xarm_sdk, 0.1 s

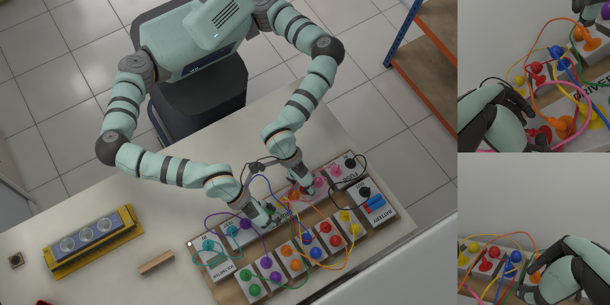R 719 -101 987, 11 62 -78, 99 -17 0, 10, tips 12 23 104, 13 55 105, 6 37 62. L 673 15 920, 5 1 -100, -94 -34 -5, 15, tips 14 -19 91, 15 -56 92, 5 -37 62. Base. Camera 949 -357 2180, -34 18 -92, 50 87 -1
right.set_servo_cartesian([718.8, -101.0, 986.7, -179.8, -39.0, 80.1])
right.set_gripper_position(109)
right.move_thumb(12.4, 22.9, 104.5)
right.move_index(13.1, 55.0, 105.5)
right.move_middle(5.6, 36.7, 62.0)
left.set_servo_cartesian([673.5, 14.9, 920.5, -177.2, -0.1, -69.9])
left.set_gripper_position(158)
left.move_thumb(13.7, -18.8, 90.6)
left.move_index(14.9, -56.0, 91.7)
left.move_middle(4.7, -36.7, 62.4)
base.move(0.0, 0.0, 0.0)

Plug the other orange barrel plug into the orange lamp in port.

right.set_servo_cartesian([718.7, -100.8, 986.8, -179.8, -38.9, 80.1])
right.set_gripper_position(112)
right.move_thumb(12.5, 22.7, 104.5)
right.move_index(13.1, 54.9, 105.4)
right.move_middle(5.6, 36.7, 62.2)
left.set_servo_cartesian([677.1, 7.5, 913.4, -177.0, -0.1, -69.8])
left.set_gripper_position(116)
left.move_thumb(14.2, -21.9, 90.7)
left.move_index(15.0, -55.3, 91.7)
left.move_middle(4.7, -36.7, 62.6)
base.move(0.1, 0.0, 0.0)
